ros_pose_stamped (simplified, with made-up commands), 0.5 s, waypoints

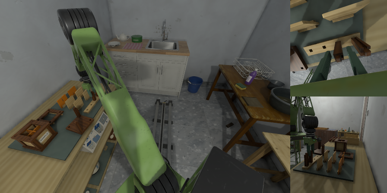R 891 -175 95, 0 0 -100, 51 -86 0, 46. Base. Camera -2 131 767, 51 -57 -64, -74 -67 0
pose: {position: {x: 0.8915, y: -0.1753, z: 0.0951}, orientation: {x: 0.964, y: 0.264, z: 0.001, w: 0.002}}
gripper: {position: 0.0459}
base: {forward: 0.0000, left: 0.0000, turn_left: 0.000}

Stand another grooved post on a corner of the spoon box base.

pose: {position: {x: 0.8917, y: -0.1753, z: 0.0886}, orientation: {x: 0.964, y: 0.265, z: 0.001, w: 0.002}}
gripper: {position: 0.0059}
base: {forward: 0.0000, left: 0.0001, turn_left: 0.000}
